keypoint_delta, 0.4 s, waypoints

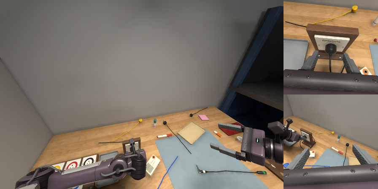R 325 349 264, -60 41 69, 69 -18 70, 110. L -54 599 335, -18 71 68, 97 1 25, 62. Base. Camera 1526, 0 49 87, 100 0 0

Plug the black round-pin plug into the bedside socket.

R500501500500500500500500500 L510461449500498502500498502 B500501500
